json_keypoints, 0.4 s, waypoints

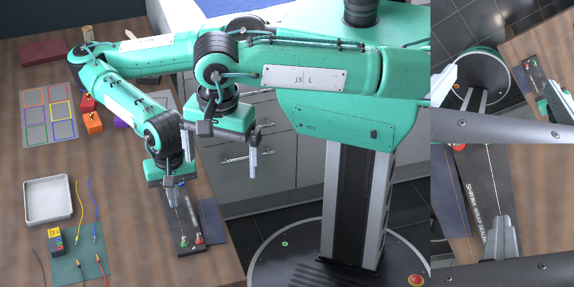R 392 -319 58, -1 -1 -100, 61 -79 0, 0. L 568 -109 382, 0 0 -100, 0 -100 0, 110. Camera 1420 292 1194, -70 -34 -63, -40 92 -5
{"right": {"points": [393.0, -318.4, 178.3, 385.8, -311.3, 58.3, 398.1, -327.1, 58.3]}, "left": {"points": [568.2, -109.3, 502.0, 568.0, -174.1, 381.9, 567.8, -44.1, 382.1]}}

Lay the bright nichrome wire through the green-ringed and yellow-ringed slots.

{"right": {"points": [392.6, -318.2, 176.3, 385.8, -311.3, 56.3, 398.0, -327.2, 56.4]}, "left": {"points": [568.0, -109.4, 502.1, 567.9, -174.3, 382.0, 567.8, -44.3, 382.1]}}
